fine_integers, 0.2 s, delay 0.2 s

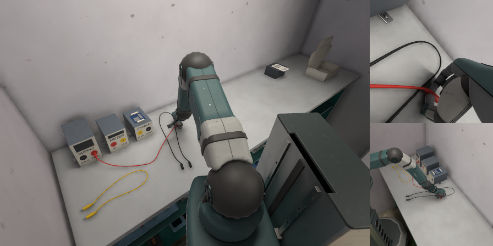R 176 -633 -3, -16 -11 -98, 36 -93 5, 0, tips 18 36 105, 19 56 108, 7 44 64. Base. Camera 189 206 758, -4 -75 -66, -100 5 1
17584,-63260,-336,29960,5559,-2700,0,1817,3558,10498,1859,5607,10752,674,4382,6423,0,0,0

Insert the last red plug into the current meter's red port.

17729,-62958,2002,29949,5643,-2769,0,2024,5362,9395,2289,3758,9455,675,4481,6291,2,0,-5
